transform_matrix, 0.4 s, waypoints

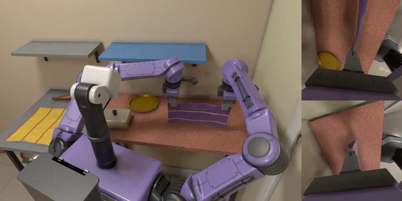R 528 -287 955, 20 6 -98, -94 -27 -21, 2. L 465 -68 954, 19 6 -98, -94 -27 -20, 2. Base. Camera -252 -359 1536, 70 40 -59, 46 -89 -6
right matrix: 0.278 -0.940 0.198 0.528 -0.961 -0.272 0.060 -0.287 -0.002 -0.207 -0.978 0.955; gripper: 0.002
left matrix: 0.279 -0.940 0.194 0.465 -0.960 -0.273 0.059 -0.068 -0.002 -0.203 -0.979 0.954; gripper: 0.002
base: 0.000 0.000 0.000

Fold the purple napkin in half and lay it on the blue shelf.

right matrix: 0.278 -0.940 0.199 0.528 -0.961 -0.272 0.059 -0.287 -0.001 -0.208 -0.978 0.990
left matrix: 0.279 -0.940 0.195 0.464 -0.960 -0.272 0.060 -0.067 -0.004 -0.204 -0.979 0.990
